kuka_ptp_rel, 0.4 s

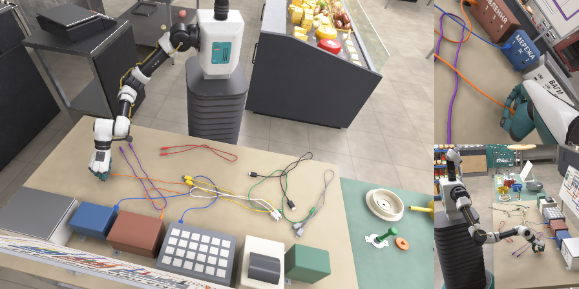R joints 5 50 90 36 -56 11, 465 -546 10, -2 -12 -99, 99 -16 0, 0, tips 17 37 105, 19 54 107, 6 44 68, -10 41 61, -21 40 55. Torso joints 328. Base. Camera 1094 -212 910, -64 15 -75, 15 99 7

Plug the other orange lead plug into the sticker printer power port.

PTP_REL {A1 -1.02, A2 3.82, A3 3.28, A4 2.29, A5 -1.54, A6 2.80}
GRIP(0.4)
SET_thumb({thumb_x -1.1, thumb_y -0.7, thumb_z 1.1})
SET_index({index_x -1.2, index_y 0.9, index_z 1.2})
SET_middle({middle_x 0.0, middle_y 0.1, middle_z -1.2})
SET_ring({ring_x 0.1, ring_y 0.9, ring_z -2.2})
SET_little({little_x 0.0, little_y 1.6, little_z -1.3})
